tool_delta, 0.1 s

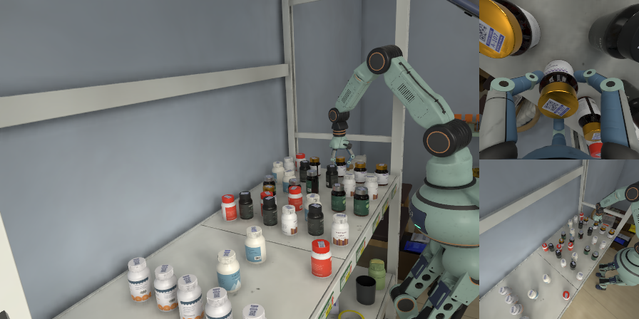R 449 528 1625, 1 100 0, -96 1 26, 52, tips 0 -35 146, 30 17 146, -29 16 146. Base. Camera 601, -2 27 96, 100 8 0

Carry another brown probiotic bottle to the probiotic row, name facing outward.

R501500514500500500485t500511497i487490495m511492496 B500500500
